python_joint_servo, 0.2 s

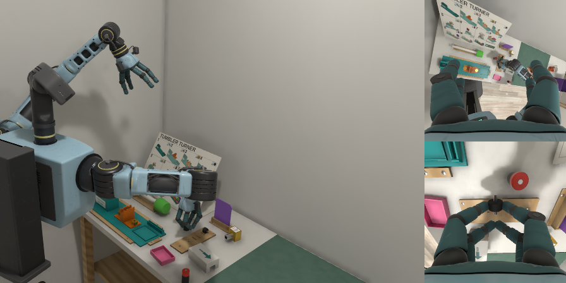R joints 96 69 -116 109 85 -70 59, 430 -324 846, 0 0 -100, 95 -32 0, 18, tips 19 -17 131, 19 18 131, -19 6 127, -19 -6 127. L joints 127 1 -62 55 -82 104 -24, 454 -69 1368, 35 -35 -87, -7 -93 35, 112, tips 19 66 131, 19 -66 131, -19 -66 131, -19 66 131. Torso joints 686. Base. Camera -724 -929 1697, 85 39 -35, 44 -90 7
right.servo_j([1.676, 1.209, -2.029, 1.903, 1.478, -1.218, 1.026])
right.gripper.move(0.018)
right.move_thumb(0.019, -0.017, 0.131)
right.move_index(0.019, 0.018, 0.131)
right.move_middle(-0.019, 0.006, 0.127)
right.move_ring(-0.019, -0.006, 0.127)
left.servo_j([2.218, 0.011, -1.075, 0.959, -1.436, 1.810, -0.425])
left.gripper.move(0.112)
left.move_thumb(0.019, 0.066, 0.131)
left.move_index(0.019, -0.066, 0.131)
left.move_middle(-0.019, -0.066, 0.131)
left.move_ring(-0.019, 0.066, 0.131)
torso.move(0.686)
base.move(0.000, 0.000, 0.000)

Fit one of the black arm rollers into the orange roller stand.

right.servo_j([1.697, 1.100, -2.019, 2.014, 1.475, -1.245, 1.240])
right.gripper.move(0.003)
right.move_thumb(0.019, -0.005, 0.127)
right.move_index(0.019, 0.000, 0.124)
right.move_middle(-0.019, 0.001, 0.124)
right.move_ring(-0.019, -0.002, 0.125)
left.servo_j([2.219, 0.010, -1.075, 0.957, -1.436, 1.810, -0.425])
